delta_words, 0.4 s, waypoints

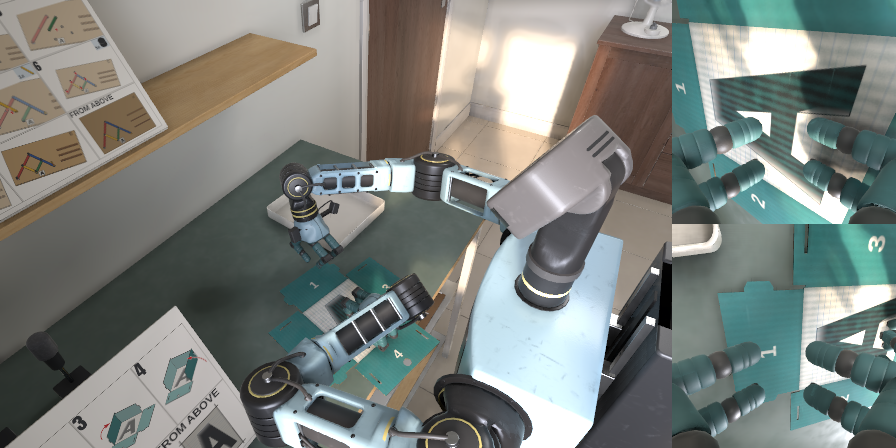R -60 794 731, 20 96 -21, 66 -29 -69, 29, tips 19 -23 109, 19 22 109, -19 22 109, -19 -22 109. L 30 850 596, -39 85 34, 64 52 -56, 29, tips 19 23 109, 19 -22 109, -19 -22 109, -19 23 109. Base. Camera 1658, -2 67 74, 100 3 0

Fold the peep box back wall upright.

R left 1 away 1 tipaway 0 open 1t500500500i500500500m500500500r500500500 L left 1 away 1 tipaway 0 open 4t500504503i500500500m500500500r500504503 B500500500
